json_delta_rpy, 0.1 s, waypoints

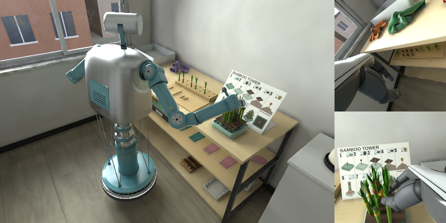R 328 -629 213, 45 54 -71, 78 -63 1, 0, tips 15 37 124, 16 58 125, 7 45 63. L 325 500 58, 0 0 -100, -82 -57 0, 12, tips 15 -27 124, 15 -67 125, 6 -43 74. Base. Camera -726 -954 879, 65 50 -57, 62 -78 2

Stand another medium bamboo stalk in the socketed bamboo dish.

{"right": {"position": {"x": -0.2, "y": -0.1, "z": -6.4}, "rotation": {"roll": 0.1, "pitch": 0.1, "yaw": 0.5}, "grip": 0.01, "thumb": {"thumb_x": 0.9, "thumb_y": 10.0, "thumb_z": -3.7}, "index": {"index_x": 1.7, "index_y": -10.1, "index_z": -3.6}, "middle": {"middle_x": 0.0, "middle_y": 0.0, "middle_z": -0.1}}, "left": {"position": {"x": 0.0, "y": -0.1, "z": -0.2}, "thumb": {"thumb_x": 0.1, "thumb_y": -0.2, "thumb_z": 0.0}, "index": {"index_x": -0.1, "index_y": 1.2, "index_z": 0.0}, "middle": {"middle_x": -0.1, "middle_y": -0.1, "middle_z": 0.3}}, "base": {"forward": 0.0, "left": -0.1, "turn_left": 0.0}}
